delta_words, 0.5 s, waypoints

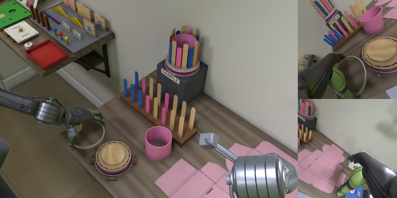R 217 616 320, 0 100 0, 71 0 70, 96, tips 15 -12 123, 21 106 124, 4 106 125, -13 107 122, -28 104 102. L -227 969 730, 1 100 1, -71 2 -70, 96, tips 16 23 117, 21 -117 118, 4 -117 119, -13 -113 118, -28 -107 101. Base. Camera 1015, 0 73 68, 100 0 0

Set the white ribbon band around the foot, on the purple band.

R right 1 L right 87 up 7 near 76 ccw 1t498492503i499511505m501506502r500503501l500500500 B500500500
